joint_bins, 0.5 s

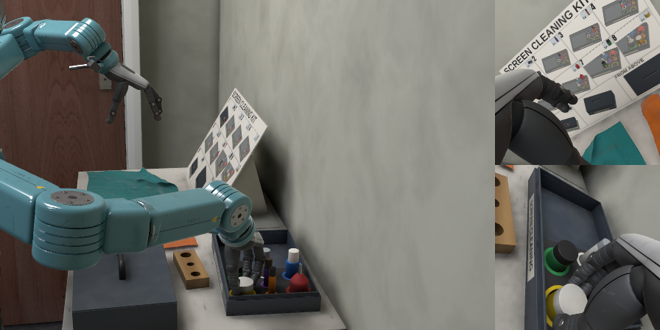R joints 97 69 -92 94 99 -47 -19, 565 -342 48, 0 0 -100, 78 63 0, 32, tips 15 23 124, 21 69 125, 4 69 125. L joints 130 53 -95 123 78 -83 71, 504 200 231, 0 0 -100, -100 0 0, 96, tips 15 12 123, 21 -106 124, 4 -106 125. Torso joints 202. Base. Camera 114 -1360 665, 38 86 -33, 92 -40 3

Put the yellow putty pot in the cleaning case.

130 129 129 129 128 126 130 97 127 113 131 129 140 130 128 134 129 128 128 128 129 128 128 128 255 128 128 128 128 128 128 128 128 128 128 128 128 128
